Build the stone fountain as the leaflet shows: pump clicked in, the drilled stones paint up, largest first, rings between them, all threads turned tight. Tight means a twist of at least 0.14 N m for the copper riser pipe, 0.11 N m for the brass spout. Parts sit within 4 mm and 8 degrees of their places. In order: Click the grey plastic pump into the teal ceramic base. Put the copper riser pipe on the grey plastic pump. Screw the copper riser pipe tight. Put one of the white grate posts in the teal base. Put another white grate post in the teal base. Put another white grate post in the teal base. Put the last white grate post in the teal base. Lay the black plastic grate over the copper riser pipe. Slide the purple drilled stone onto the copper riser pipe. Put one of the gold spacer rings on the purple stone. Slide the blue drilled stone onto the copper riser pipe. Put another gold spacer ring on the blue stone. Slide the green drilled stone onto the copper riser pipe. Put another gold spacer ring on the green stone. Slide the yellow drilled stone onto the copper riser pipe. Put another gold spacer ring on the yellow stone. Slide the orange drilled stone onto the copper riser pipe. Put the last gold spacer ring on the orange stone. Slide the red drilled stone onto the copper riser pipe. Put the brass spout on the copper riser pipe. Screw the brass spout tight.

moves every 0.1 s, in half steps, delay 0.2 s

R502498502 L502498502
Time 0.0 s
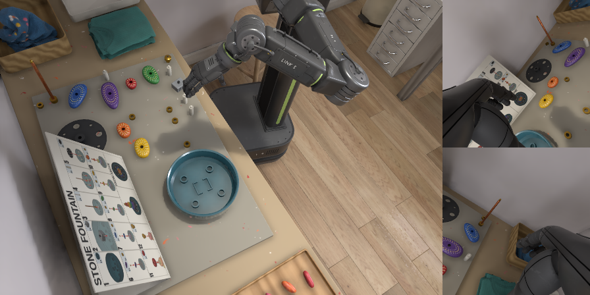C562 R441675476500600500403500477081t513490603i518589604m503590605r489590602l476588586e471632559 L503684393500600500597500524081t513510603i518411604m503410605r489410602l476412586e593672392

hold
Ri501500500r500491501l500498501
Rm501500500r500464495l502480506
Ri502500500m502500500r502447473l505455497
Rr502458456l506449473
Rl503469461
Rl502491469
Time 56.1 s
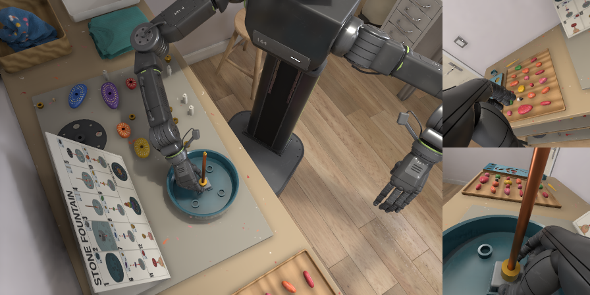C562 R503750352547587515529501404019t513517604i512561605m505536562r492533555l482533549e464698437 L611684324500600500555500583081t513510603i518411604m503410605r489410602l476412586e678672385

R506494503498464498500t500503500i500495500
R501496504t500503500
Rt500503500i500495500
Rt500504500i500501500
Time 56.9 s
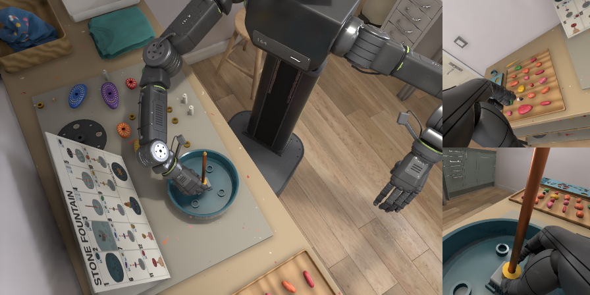C562 R503749351541586530561499421011t513523604i512556605m505536562r492533556l483533550e471697428 L611684324500600500555500583081t513510603i518411604m503410605r489410602l476412586e678672385

R495500509500580502500i502485495e436496584
R494500511500600502500m500500497r500500497l501500498e431482587
R496498514498604500500t501515496e437468576
R500498514497596495500m500500497r500500498l500500498
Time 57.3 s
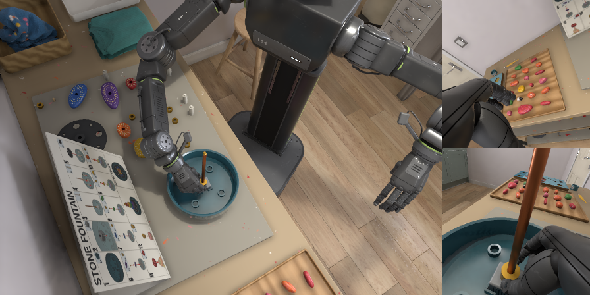C562 R503750351547588511522501402009t514523604i513554605m506536558r492533552l483533547e463697439 L612684324500600500555500583081t513510603i518411604m503410605r489410602l476412586e678672385

R504498515495592495500r500500498l500500498
R506498513495594495500
R507498511494606497500t500513496i503484495m500500498r500500498l500500498
R505498509494618499500
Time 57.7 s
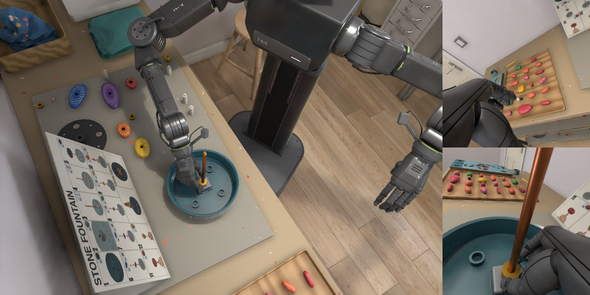C562 R503750352547587489477500403008t513525604i512555605m506536556r492533550l482533545e458697448 L611684324500600500555500583081t513510603i518411604m503410605r489410602l476412586e678672385

R503496508494616501500e569594498
R503496507494606501500t501511497m500501498r500501499l500501499e572576480
R501496504496576499500
R501496504496548499500t501510497i501486496
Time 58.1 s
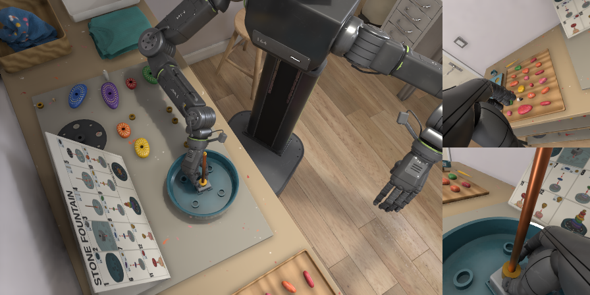C562 R504750352533587463426499432009t512525604i514555606m506537554r492533549l482533544e467711449 L612684324500600500555500583081t513510603i518411604m503410605r489410602l476412586e678672385

Rt501505499i500494499m500500501
R499498504498514502500t500501500i500501500m500499501r500499501l500499500
R500498502500508502500t501500500i501502500
R500498502500506500500t501499500i501502500
